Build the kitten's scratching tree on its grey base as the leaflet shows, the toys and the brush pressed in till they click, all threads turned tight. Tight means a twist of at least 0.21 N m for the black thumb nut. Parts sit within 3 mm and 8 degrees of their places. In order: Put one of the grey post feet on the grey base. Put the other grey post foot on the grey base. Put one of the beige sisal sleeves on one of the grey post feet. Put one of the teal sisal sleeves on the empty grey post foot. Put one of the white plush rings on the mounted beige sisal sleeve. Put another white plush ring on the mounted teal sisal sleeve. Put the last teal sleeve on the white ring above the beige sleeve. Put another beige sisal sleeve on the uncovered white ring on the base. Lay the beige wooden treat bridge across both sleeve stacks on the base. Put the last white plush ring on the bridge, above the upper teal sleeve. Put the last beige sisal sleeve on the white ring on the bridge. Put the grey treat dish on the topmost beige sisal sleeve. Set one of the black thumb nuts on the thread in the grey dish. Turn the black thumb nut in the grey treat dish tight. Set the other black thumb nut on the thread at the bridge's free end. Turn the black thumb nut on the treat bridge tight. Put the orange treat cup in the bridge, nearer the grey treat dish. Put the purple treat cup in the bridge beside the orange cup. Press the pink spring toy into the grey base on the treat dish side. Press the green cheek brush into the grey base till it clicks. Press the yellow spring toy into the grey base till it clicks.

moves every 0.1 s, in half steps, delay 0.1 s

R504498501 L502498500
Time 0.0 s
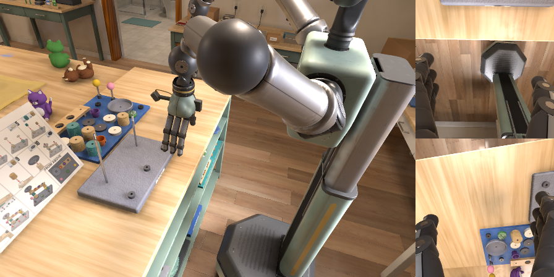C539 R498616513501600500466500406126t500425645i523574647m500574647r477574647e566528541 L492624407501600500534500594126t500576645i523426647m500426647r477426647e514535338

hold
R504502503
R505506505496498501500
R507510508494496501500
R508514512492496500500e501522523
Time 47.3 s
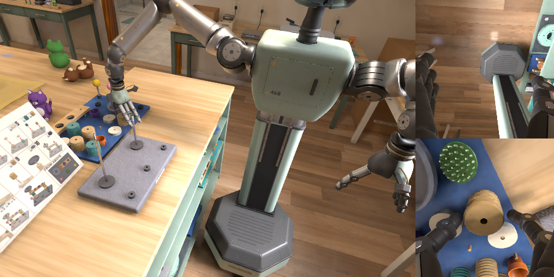C539 R412679506500600500575500434060t500460645i523603629m500538647r477600632e466557529 L621633364500600501405500531126t500576645i523426647m500426647r477426647e689543388

Rt500505500m500495500
Rt500505500m500495500
Rt500505500m500495500
Rt500501500m500495500
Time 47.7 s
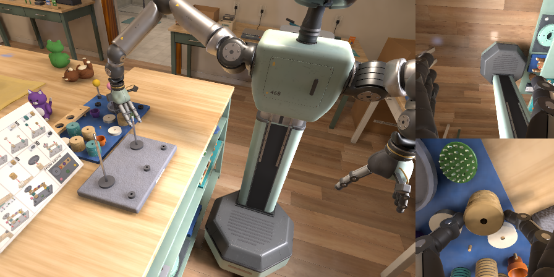C539 R413679506500600500575500434049t500465645i523603629m500532647r477600632e466557529 L621633364500600501405500531126t500576645i523426647m500426647r477426647e689543388

Rt500502499m500496499
Rt500507499i500497502m500489498r500500499
Rt500511498i500494505m500484496r500497503
Rt500511498i500494505m500484496r500494504
R502494502t500512498i500494505m500483496r500494504
R502480502i500494505r500494504
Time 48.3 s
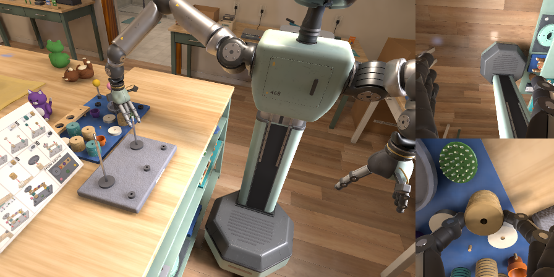C539 R413679506500600500575500434044t500467645i523597633m500529646r477594636e466557529 L621633364500600501405500531126t500576645i523426647m500426647r477426647e689543388

R502464500500502500500i500493505r500493504
R502452488500504500500i500493505r500493504
R501444474500508500500i500494504r500493504
R498436451500514500500i500494503m500483495r500493504
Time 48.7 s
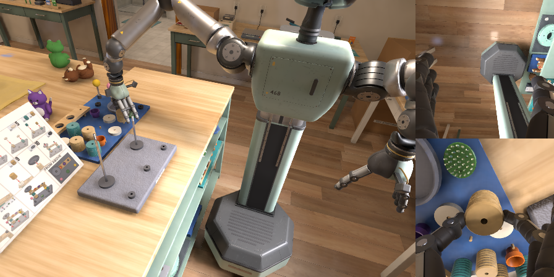C539 R412671505500600500574500432043t500468645i523590639m500529647r477586641e468553529 L621633364500600501405500531126t500576645i523426647m500426647r477426647e689543388

R496430430498518500500r500493504
R498430420498522500500i500496502
R499432418500528500500i500495503
R499434416500530498500i500494503
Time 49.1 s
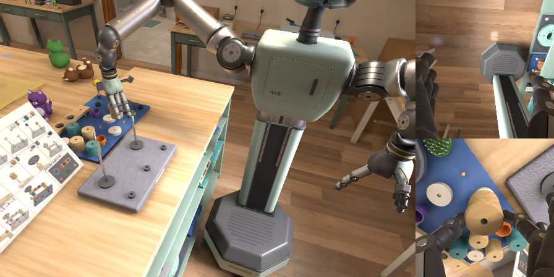C539 R411657489500600500563500422043t500468645i523584642m500529646r477579645e468550527 L621633364500600501405500531126t500576645i523426647m500426647r477426647e689543388

R497434416500530498500
R499434416500532500500
R499436416500534500500e484484450
R500436414500536500500e492462431
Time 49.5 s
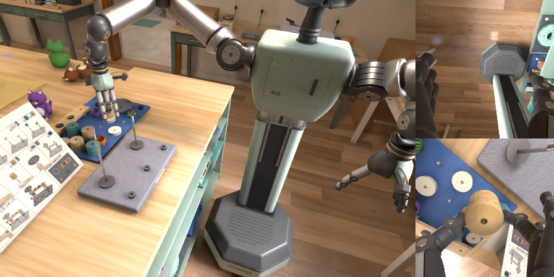C539 R410643471500600500543500409043t500468645i523579645m500529646r477579645e464549520 L621633364500600501405500531126t500576645i523426647m500426647r477426647e689543388

R502438413500534500500e495460425
R504438411498532500500e500462424
R504438411498532500500e502466423
R504442413498530500500e500474422
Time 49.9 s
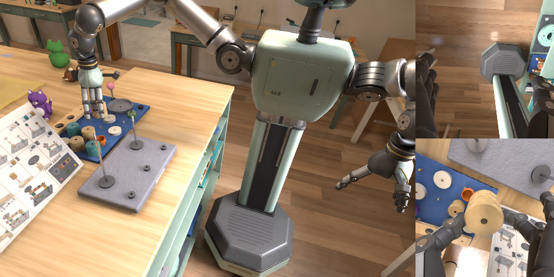C539 R410630451500600500518500402043t500468645i523578645m500529646r477579645e463541505 L621633364500600501405500531126t500576645i523426647m500426647r477426647e689543388

R504442413498530500500
R509444410500528500500
R513448409500522500500
R518454406498518500500
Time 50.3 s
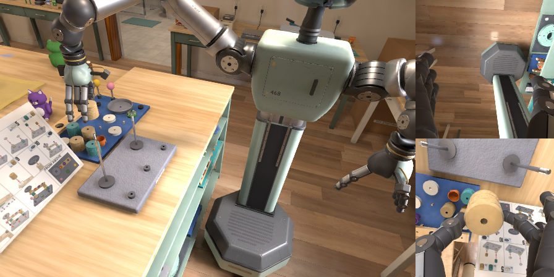C539 R411618431500600501497501400043t500468645i523578645m500529646r477579645e464536487 L621633364500600501405500531126t500576645i523426647m500426647r477426647e689543388

R521462408498512500500
R521486429498506500500
R519506451
R511510478
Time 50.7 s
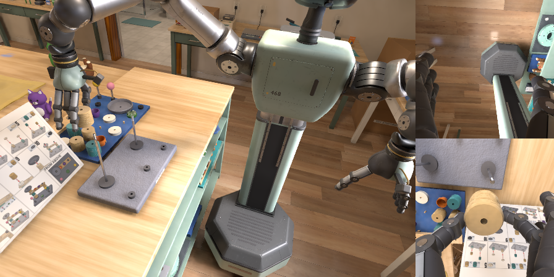C539 R415614413501600500489500401043t500468645i523578645m500529646r477579645e467534471 L621633364500600501405500531126t500576645i523426647m500426647r477426647e689543388

hold
R502498502
hold
R506498501
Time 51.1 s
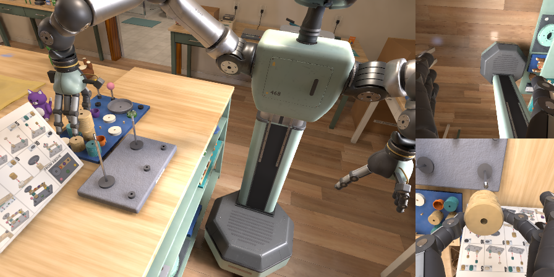C539 R415615411501600499489500401043t500468645i523578645m500529646r477579645e466534469 L621632364500600501405500531126t500576645i523426647m500426647r477426647e689543388

R519500496
R532504492
R532510492
R524514495
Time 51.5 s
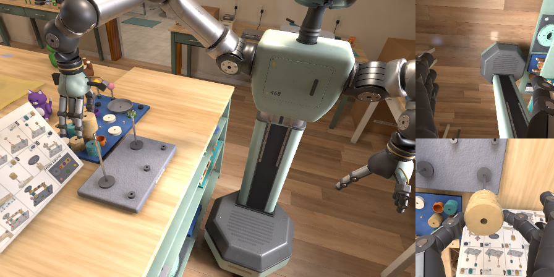C539 R419616410501600500489500401043t500468645i523578645m500529646r477579645e466534471 L621633364500600501405500531126t500576645i523426647m500426647r477426647e689543388

R513514499
R506512501502500500500
R502510502
R502508502
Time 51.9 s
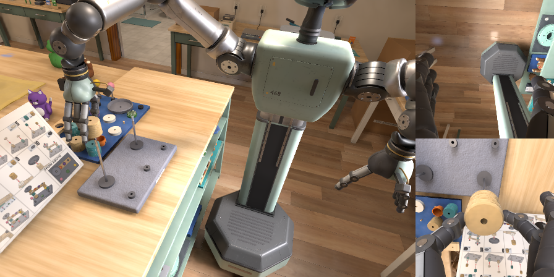C539 R421619409500600500489500401043t500468645i523578645m500529646r477579645e465535472 L621633364500600501405500531126t500576645i523426647m500426647r477426647e689543388

hold
hold
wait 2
R502498500
R502502500
